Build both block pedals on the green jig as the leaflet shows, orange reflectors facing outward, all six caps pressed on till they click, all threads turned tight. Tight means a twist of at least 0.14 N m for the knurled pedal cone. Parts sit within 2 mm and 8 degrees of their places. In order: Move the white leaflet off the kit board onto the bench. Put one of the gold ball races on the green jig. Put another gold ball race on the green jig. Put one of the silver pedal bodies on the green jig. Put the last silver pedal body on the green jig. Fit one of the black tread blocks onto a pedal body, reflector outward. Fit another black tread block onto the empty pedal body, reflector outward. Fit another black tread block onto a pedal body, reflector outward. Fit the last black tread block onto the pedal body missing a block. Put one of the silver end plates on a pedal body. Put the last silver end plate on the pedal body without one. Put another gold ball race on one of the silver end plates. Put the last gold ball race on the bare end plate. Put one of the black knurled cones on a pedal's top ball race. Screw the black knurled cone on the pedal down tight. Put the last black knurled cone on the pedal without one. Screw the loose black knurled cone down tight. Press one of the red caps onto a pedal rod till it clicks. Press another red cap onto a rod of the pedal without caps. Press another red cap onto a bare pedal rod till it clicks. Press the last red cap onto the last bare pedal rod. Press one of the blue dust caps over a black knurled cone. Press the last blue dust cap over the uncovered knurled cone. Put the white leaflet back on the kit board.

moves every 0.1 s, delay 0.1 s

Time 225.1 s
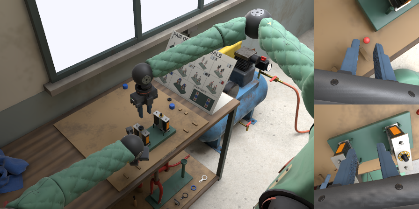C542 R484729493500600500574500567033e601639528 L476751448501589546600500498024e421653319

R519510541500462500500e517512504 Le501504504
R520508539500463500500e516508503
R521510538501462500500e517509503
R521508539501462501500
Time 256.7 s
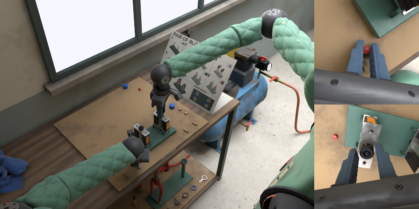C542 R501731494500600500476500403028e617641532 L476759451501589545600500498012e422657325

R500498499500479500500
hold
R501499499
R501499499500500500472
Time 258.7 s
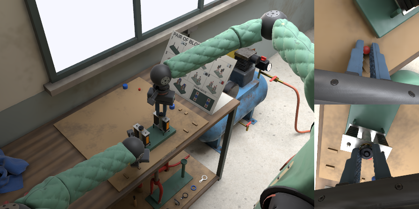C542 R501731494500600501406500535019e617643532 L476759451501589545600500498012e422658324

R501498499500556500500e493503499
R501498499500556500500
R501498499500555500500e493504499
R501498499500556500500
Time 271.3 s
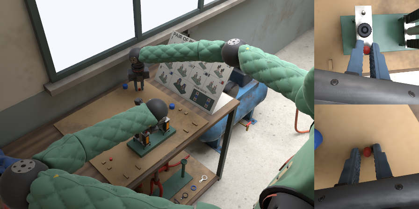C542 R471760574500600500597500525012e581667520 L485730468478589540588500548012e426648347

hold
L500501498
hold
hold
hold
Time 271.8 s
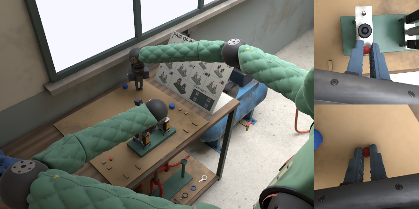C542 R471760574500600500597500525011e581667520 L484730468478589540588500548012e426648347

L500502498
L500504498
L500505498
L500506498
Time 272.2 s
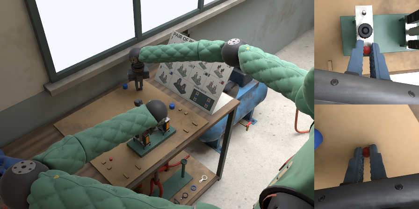C542 R471760574500600500597500525011e581667520 L484731468478589540588500548012e426649347

hold
hold
L500501498
L500497498
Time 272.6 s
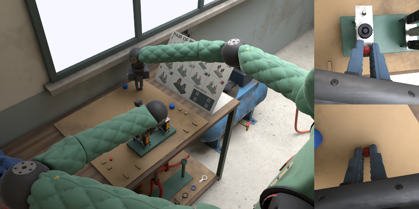C542 R471760574500600500597500525011e581667520 L484732469478589540588500548012e426649347

L500495498
L500494498
hold
L500493498
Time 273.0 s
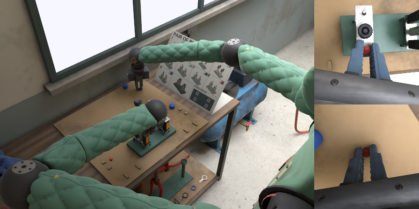C542 R471760574500600500597500525011e581667520 L484732469479589539588500548012e426649347

hold
hold
L500493498501500500510
L500493498501500500507
hold
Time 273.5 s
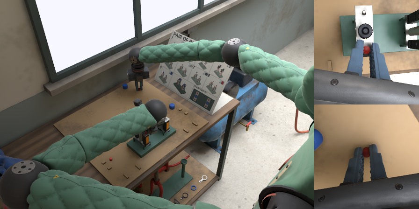C542 R471760574500600500597500525011e582667520 L484732469479589540588499548012e426649347

L500494497500500501500
R501493496 L499495498499500500500
R502483493e492495498 L497488499498500499500
R506473483 L486484496496500498505
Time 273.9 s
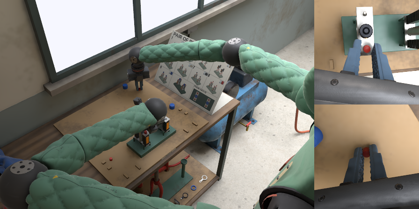C542 R471758573500600501597500525011e582666520 L484729468479590539588500548019e426648346

R511470468 L471488489493500497500
R515471457500499500500 L460499483490500495500
R514474453 L457513480489500494500
R513478452499499499500e515490505 L458525481488499493500
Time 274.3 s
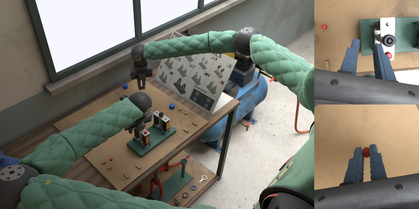C542 R476747559500600502597500526011e594657526 L471726463484594529588500548024e424643339

R513480451e512489504 L460532482486499493500
R513481451e512490503 L464534484487500493500
R513481450 L466535486488500494500
R513482449499499500500 L473533488490500495500
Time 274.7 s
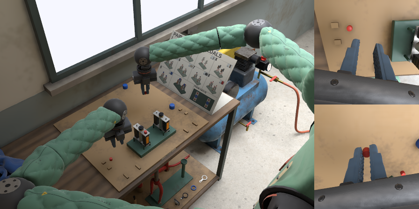C542 R482739539500600501597500526011e604650529 L454741456495599510588499548024e423648334

R514482449 L481528492493500497500
R515482449e504494501 L489519495495500498500
R517483450e504492501 L496508497
R518484452500499499500
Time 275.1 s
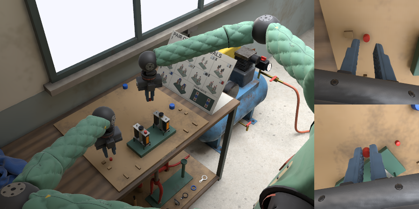C542 R488732518500600501596500527011e611647531 L447751453500600500588500548024e423654335

R518486454
R515490461
R510498472499500500500
R505501485 L500499500
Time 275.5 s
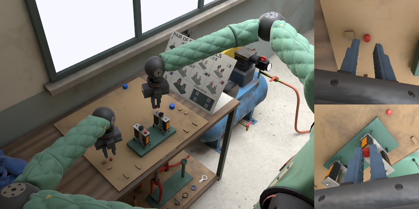C542 R496727501500600501596499528011e615644532 L447751453500600500588500548024e423654335

R502501493
hold
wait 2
R500500498
R499503498
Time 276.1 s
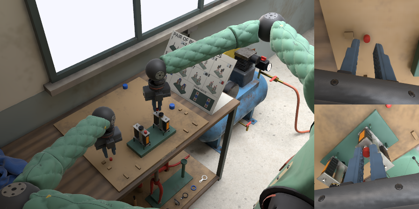C542 R496728499500600500596500528011e615645532 L447752453500600500588500548024e423654336

R499505499
R499504499
R500503499
R501502499
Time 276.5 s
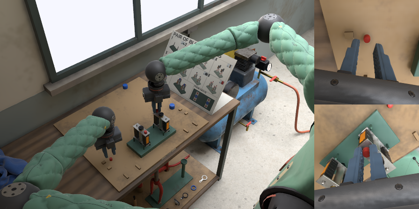C542 R496731499500600500596500528011e615646531 L447752453500600500587500548024e423654336

R501501499
hold
hold
hold
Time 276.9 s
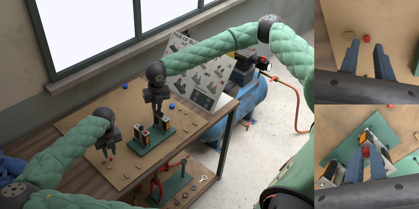C542 R496732499500600500596500528011e615646532 L447752453500600500588500548024e423654336

R501501499
R501503498
R501505498
R501507499
hold
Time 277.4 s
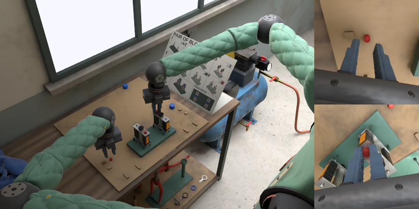C542 R496732499500600501596500528011e615647532 L447751453500600500587500548024e423654336

hold
R501502498
R501498498
R501496498
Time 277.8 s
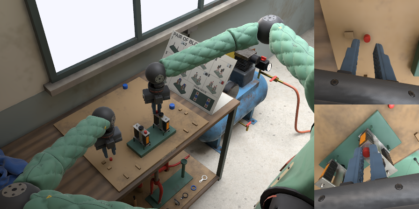C542 R496732499500600501596500528011e614647531 L447752453500600500587500548024e423654336

R501494498
hold
hold
hold
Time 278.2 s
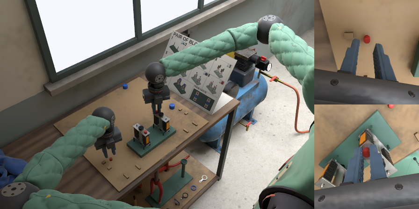C542 R496732499500600500596500528011e615647532 L447752453500600500587500548024e423654335

hold
R501494498500500500510
R501494498500500500508
hold
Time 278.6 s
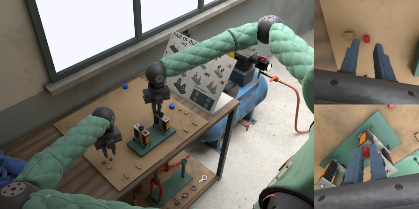C542 R496732498500600501596500528021e615647532 L447751453500600500587500548024e423654335

hold
R500499500
R501492502
R505485505500500500505
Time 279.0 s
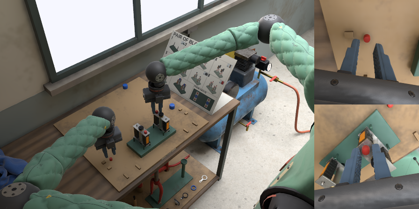C542 R496731499500600500596500528019e615646532 L447752453500600500588500548024e423654336

R515487514
R525496524500501500500
R527513528e523509502
R523529525499501500500e516513501
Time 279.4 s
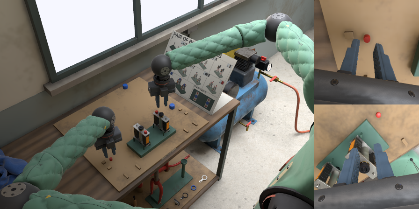C542 R503728506500600500596500527024e623645533 L447751453500600500588500548024e423654336

R515540516499502500500e505518500
R508544510
R503539504
R501528500
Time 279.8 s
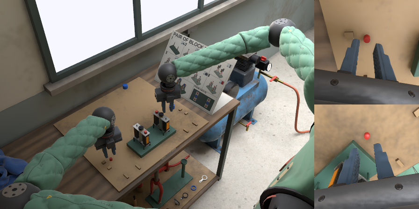C542 R509745513500600499597500525024e629652533 L447752453500600500587500548024e423655335

R501515499
hold
hold
hold
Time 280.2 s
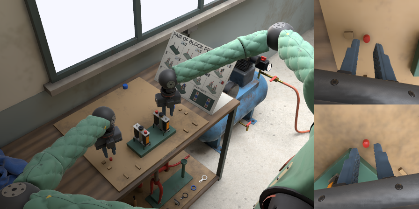C542 R509751514500600499597500525024e628656533 L447751453500600500588500548024e423654335

hold
hold
hold
R499499499
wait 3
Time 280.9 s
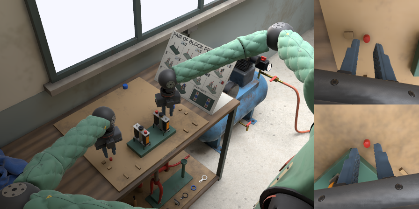C542 R508752514500600499597500525024e628656533 L447752453500600500588500548024e423654335

R501505498501501499500 L500506499
R501513498 L500514499500499500500
R501516499e488510498 L500517499
R501514500e491506499 L500514499
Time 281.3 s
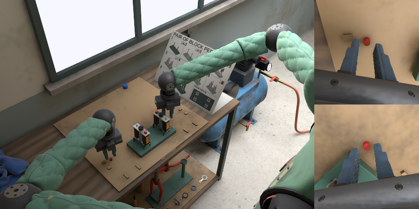C542 R509756513501600500597499524024e627657532 L447756453500600500587500549024e423656336

R501508499e492505499 L501509499
R501504498 L501505498
L500499499
R500500499
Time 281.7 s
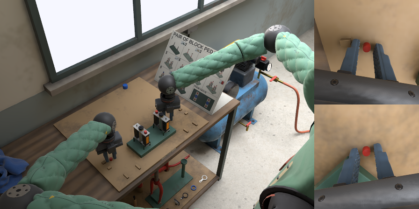C542 R509759514501600500597499524024e626658532 L447759454500600500587500549024e424658337

hold
R500498499500500500476 L500499499500500500476
hold
hold
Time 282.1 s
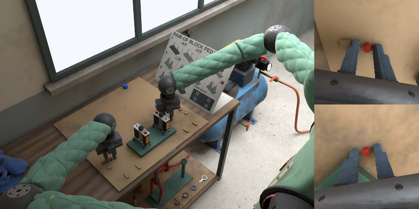C542 R509760514501600500597499524020e626659532 L447760453500600500587500549024e424658337

hold
hold
hold
hold
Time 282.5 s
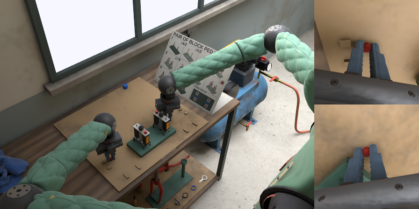C542 R509759514501600500597499524012e626658532 L447760453500600500587500549012e424658337

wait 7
R500482498
R498465496
R494452493
R492449489500499500500
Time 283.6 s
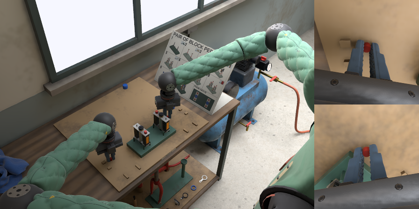C542 R508753513500600500597500524012e627656533 L447760454500600500587500549012e424658337

R492447484
R494450479500499500500e490481501
R498454472500498500500e491482500
R501460465e490486499
